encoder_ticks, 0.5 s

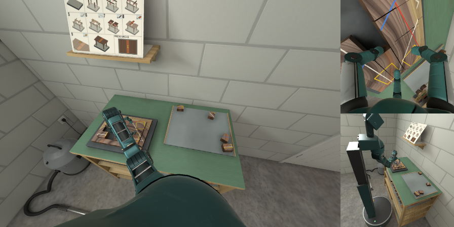R joints -49 37 81 11 -101 103, 467 368 86, 45 -22 -87, 46 -78 43, 74, tips 0 -44 152, 39 22 153, -40 23 152. Torso joints 691. Base. Camera 106 16 733, 64 13 -76, 20 -98 0
1490,2468,2973,2168,897,3222,74,0,-44,152,39,22,153,-40,23,152,691,0,0,2048

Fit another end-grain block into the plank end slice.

1485,2478,2955,2165,904,3224,74,0,-47,151,39,23,153,-40,23,152,691,0,0,2048
